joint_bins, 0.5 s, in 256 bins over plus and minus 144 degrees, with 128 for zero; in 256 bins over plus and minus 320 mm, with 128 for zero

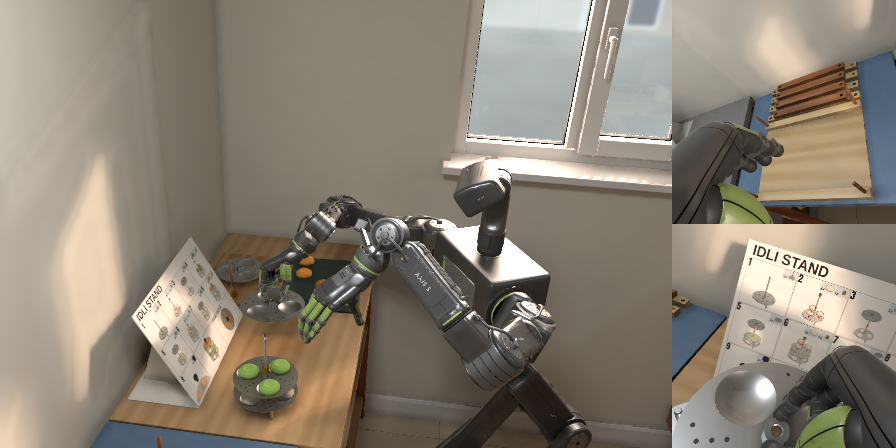R joints 88 53 -70 115 59 -84 95, 528 -184 249, 19 37 -91, 89 -46 0, 7, tips 15 31 124, 16 62 126, 7 45 63, -10 43 56, -22 42 51. L joints 115 41 -69 91 81 -103 47, 502 202 423, 0 0 -100, -100 0 0, 96, tips 15 12 123, 21 -106 124, 4 -106 125, -13 -107 122, -28 -104 102. Torso joints 394. Base. Camera 869 1217 1194, -30 -84 -45, -94 33 3

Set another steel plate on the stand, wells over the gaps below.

129 115 126 120 123 124 133 0 128 128 128 128 128 128 128 128 128 128 128 128 128 128 128 128 128 128 128 128 128 128 255 128 128 128 128 128 128 128 128 128 128 128 128 128 128 128 128 128 128 128
